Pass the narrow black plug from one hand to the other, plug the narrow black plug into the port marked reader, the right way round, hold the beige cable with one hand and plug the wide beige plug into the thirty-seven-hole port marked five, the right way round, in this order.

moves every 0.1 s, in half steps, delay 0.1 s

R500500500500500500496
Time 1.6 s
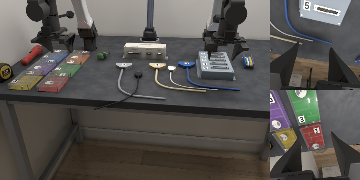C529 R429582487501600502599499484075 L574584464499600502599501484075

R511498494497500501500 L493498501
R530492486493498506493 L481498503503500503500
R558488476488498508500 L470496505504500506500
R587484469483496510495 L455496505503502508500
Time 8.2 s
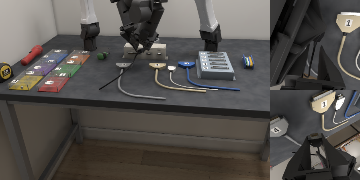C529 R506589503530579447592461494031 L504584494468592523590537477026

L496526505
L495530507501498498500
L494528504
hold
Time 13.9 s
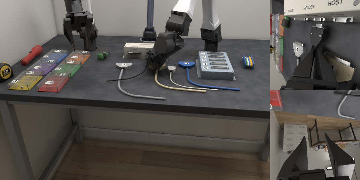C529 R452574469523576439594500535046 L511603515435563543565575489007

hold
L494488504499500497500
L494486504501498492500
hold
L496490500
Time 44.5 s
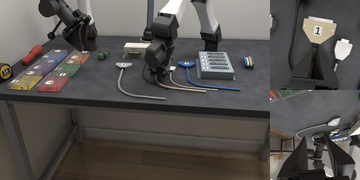C529 R448582496563576486524498597046 L522606498486587547597522490010

hold
L503482497498502499500
L505442493497502501500
L501440492
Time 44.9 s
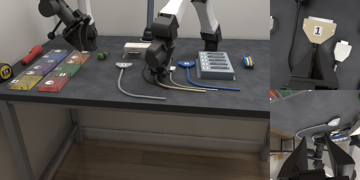C529 R448583496563576486524498597046 L522605499486586549597521491010

L498458490
hold
hold
hold
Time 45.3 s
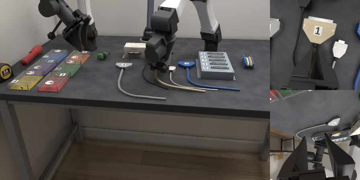C529 R448583496563576486524498597046 L522600498486586549597521490010

R506498490499500497481 L510468491492500503500
R513492475496500500500 L521452487488500508500
R520488463495500502500 L531440478482498516500
R525488456495500502500 L538440472477494523500
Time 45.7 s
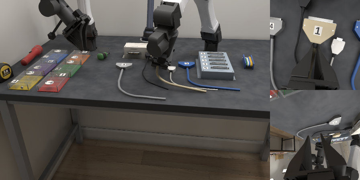C529 R450582494563576485525499597027 L524596496483588544596524490010

R527488455493500501500 L543440470473492528500
R529490456493500501500 L544440468471494529500
R533488457 L545440471468496526500
R533488457495500502500 L544442473468496526500
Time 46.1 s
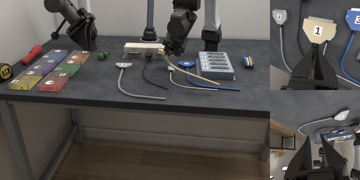C529 R455580487563575483524502597027 L532586490467590528592537488010

R535488458493500501500 L544444477467494523500
R534490460 L543450479465494522500
R536490461494500500500 L543454481464496520500
R538488462494500500500 L544456482464496518500
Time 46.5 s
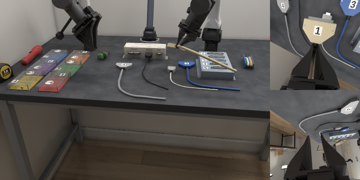C529 R461578482563575481524504597027 L540578485456590509588545483010

R539488464494500500500 L546460482463496517500
R541488465494500500500 L547464487462496514500
R542490468494500498500 L546466489460498512500
R544488468494500498500 L545470491459498511500
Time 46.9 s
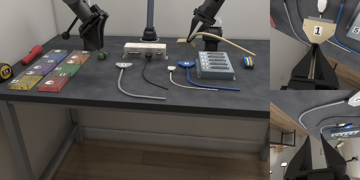C529 R470575476565573479524507597027 L550571482448584484585547474010

R544490468494500498500 L545474491458496508500
R545490469494500498500 L544478492458496506500
R547490470494500498500 L544478494457496504500
R546488472495500496500 L545482495456496501500
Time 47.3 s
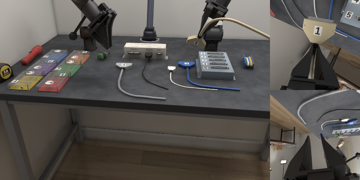C529 R478573472567571477523509597027 L559567480447575461584542466010

R546488474495502496500 L545484497457496499500
R548490474495502496500 L543488496458496498500
R549490475495500496500 L541492495458496496500
R549490477495498496500 L540494497457496493500
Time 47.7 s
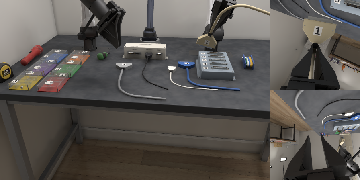C529 R486571469568569476524510597027 L567566480450566443586532461010

R548490479495500496500 L539494499458496491500
R549490481495500496500 L539496499457496489500
R551490482496500494500 L539498499457494489500
R551490482496500494500 L539504501460494488500
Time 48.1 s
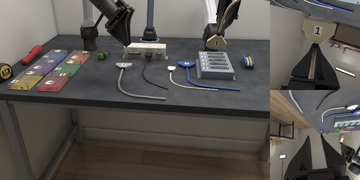C529 R496569466571566475523511597027 L576566481458550425590514459010

R546492482495500496500 L529524499468496489500
R541494485497500497500 L518544499477500493500
R531496487497500497500 L505546498
R522496488 L501530498
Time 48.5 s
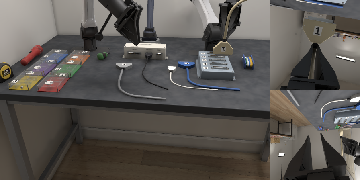C529 R503568465574563475523511597027 L581574481463540416592502461010

L500512496
hold
L500494496493502497500
hold
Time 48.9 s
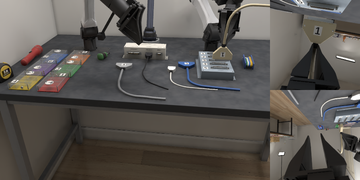C529 R505567464574562475523512597027 L581577481463540416592502461010

hold
R506502492
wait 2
R527500492497500497500 L500496494494500498500
R553496492499500493500 L500500494496498498500
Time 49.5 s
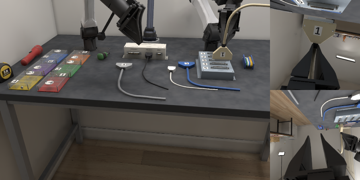C529 R505567464574562475523512597027 L581577481463540416592502460010

R583494493498498490500 L501504492
R601492497497498486500 L501506492498498499500
R613490499496498483500 L501506492498498499500
R613488504498496484500 L499506491498498499500
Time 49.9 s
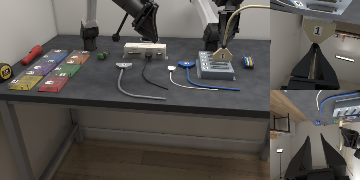C529 R519566465579557476522511597027 L581579481464541416592503461010

R615486509498496484500 L499508491
R617486516501496483500 L499508493
R617488527501494481500 L500506494498498499500
R612488532501494481500 L499506491
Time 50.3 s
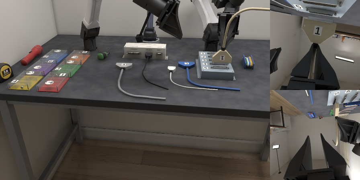C529 R543563468586547479520508598027 L581581481464541416592503462010

R609488539503494482500 L499502491
R608488543503494482500 L499504491
R598490541503494482500
R585490535504494484500 L500502494
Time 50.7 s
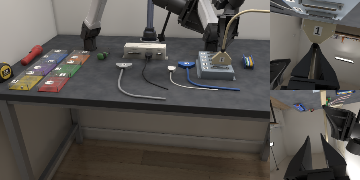C529 R563560477592536484516503599027 L581583480464542416592503462010

R564492524502496490500 L500502494498498499500
R548494516501498492500 L499504493
R529498508
hold
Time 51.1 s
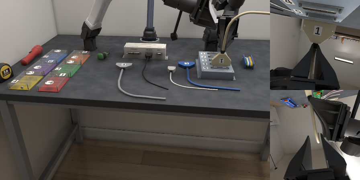C529 R573558482594530488513500599027 L580584480465542417593503462010

hold
hold
hold
hold
R535514493500500500500
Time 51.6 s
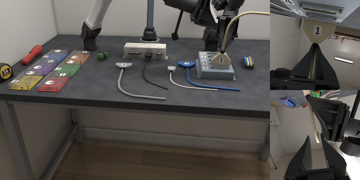C529 R573558482595530488513500599027 L580584480465542417593503462010

R558526490501500503500
R566534493
R552534496
R531524498
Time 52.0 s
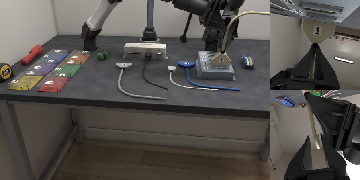C529 R582561481595530488512500599027 L580584480465542417593503462010

hold
hold
R504514500503502503473
hold
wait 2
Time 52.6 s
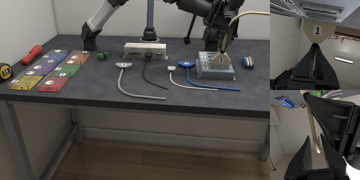C529 R585562481594531488513500599027 L580584480465542417593503462010

hold
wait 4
R504518502 L500516504503500499500
R504520502 L497530512510500498500
L495534511
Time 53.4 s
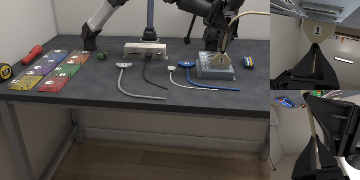C529 R585562481595530488512500599008 L580583480465542417593503462010

L495530511509500499500
L496540526514502502500
R506520502502500501500 L496554542523500503500
L496572546532500502500
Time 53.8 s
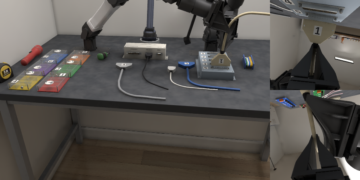C529 R585562480594531488513501599008 L580584480465542416593502462010

L496588550538498503500
R503520503 L498600562545496501500
L498612573553496503500
L498614577
R503518503 L498610573
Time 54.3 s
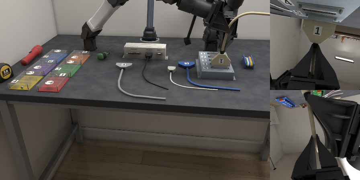C529 R585562480595530487513501599008 L580585480465543416593502463010

R503514503 L497592559542498502500
R503510503 L499570545534498501500
R503508503 L498548530523500501500
L501524513513500499500
L498504504504502500500
R501510503 L500486494496502498500
L499482493494502498500
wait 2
L500484494494502498510
L500484494494504498500
L499488493496516498500
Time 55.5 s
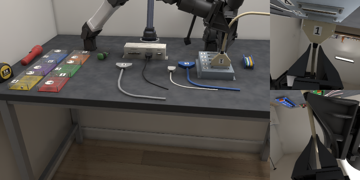C529 R585562480595530488513501599008 L580584480465542416593501462020

L497490492496530500500
L499496493497538501500
L498500495499540502500
L498500495499538502500
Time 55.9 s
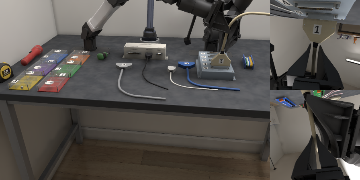C529 R585562480595530488513501599008 L580583479449540424583501445020

L500500496502538501500
L499500497500538500500
L499500497499536502500
L499500497501532503500
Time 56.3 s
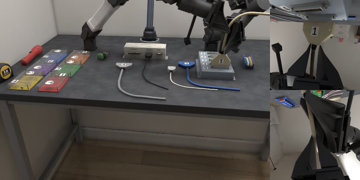C529 R585562480595530488513501599008 L579584478432540439567501426020

L501502498501528503500
L501504498502520501500
L503504499502514501500
hold
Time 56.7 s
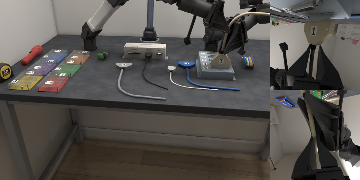C529 R585562480595530488513501599008 L579583478421539452553502415020

hold
hold
L505504498502500496500
L506506496500502494480
L508506497
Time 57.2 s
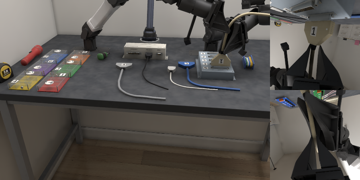C529 R585562480595530487513501599008 L578584478420539454551503414020

hold
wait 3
R498534504508502508500 L506502500488500493500
R497554503510502513500 L505500504482500492500
R495558502 L507510509486498492500
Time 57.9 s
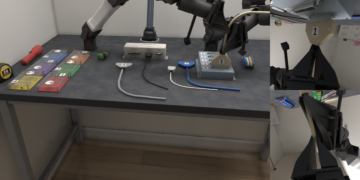C529 R585562480595530488513501599008 L578583478420538454551504414010

R496558498 L508522512498500488500
L510542522511498483500
L517562533522496479500
R494558500511504511500 L521580543530494476500
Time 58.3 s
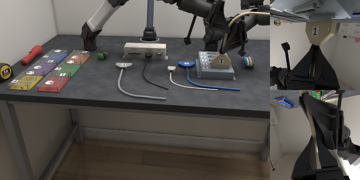C529 R585562481595530488512501599008 L578584479420537452552500414010

L525596554539494473500
R493556501509504510500 L531610567548492468500
R494556500 L530624580556494465500
L524630592564494466500
